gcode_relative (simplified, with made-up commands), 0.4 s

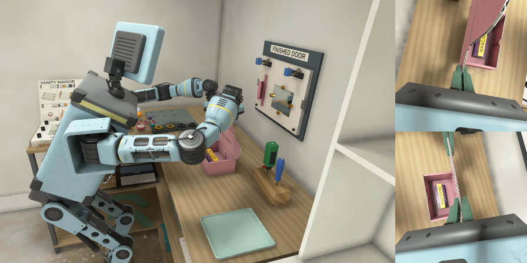R 635 -33 1072, 21 52 -83, 95 9 30, 6. L 630 157 991, 11 -47 -88, -99 -9 -8, 2. Base. Camera 236 -1100 1549, 20 88 -43, 98 -20 4

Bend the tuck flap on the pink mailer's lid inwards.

T1 G91 G1 X-16.8 Y-1.6 Z-12.3 A2.9 B-27.4 C-1.0 S3.4
T2 G91 G1 X0.0 Y0.0 Z0.0 A0.0 B0.0 C0.0 S0.0
